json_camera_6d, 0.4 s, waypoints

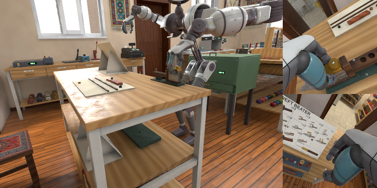R -139 -669 1694, 5 95 30, -91 17 -38, 30, tips 21 33 153, 30 83 154, 6 83 154. L 185 -132 884, -2 95 31, 84 -15 52, 18, tips 21 -38 153, 29 -76 155, 6 -77 154. Camera 1034, -4 -96 -29
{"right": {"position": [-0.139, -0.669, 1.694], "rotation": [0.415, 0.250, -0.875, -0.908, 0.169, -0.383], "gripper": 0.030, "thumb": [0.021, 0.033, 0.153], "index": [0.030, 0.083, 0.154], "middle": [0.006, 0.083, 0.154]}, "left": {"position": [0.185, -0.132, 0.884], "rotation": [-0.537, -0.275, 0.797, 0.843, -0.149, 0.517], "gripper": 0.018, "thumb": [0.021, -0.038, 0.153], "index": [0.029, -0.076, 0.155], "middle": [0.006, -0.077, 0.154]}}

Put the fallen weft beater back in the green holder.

{"right": {"position": [-0.138, -0.669, 1.695], "rotation": [0.415, 0.249, -0.875, -0.908, 0.168, -0.383], "gripper": 0.029, "thumb": [0.021, 0.033, 0.153], "index": [0.030, 0.083, 0.154], "middle": [0.006, 0.083, 0.154]}, "left": {"position": [0.186, -0.134, 0.884], "rotation": [-0.537, -0.276, 0.797, 0.843, -0.148, 0.517], "gripper": 0.003, "thumb": [0.026, -0.069, 0.141], "index": [0.029, -0.054, 0.146], "middle": [0.006, -0.067, 0.150]}}
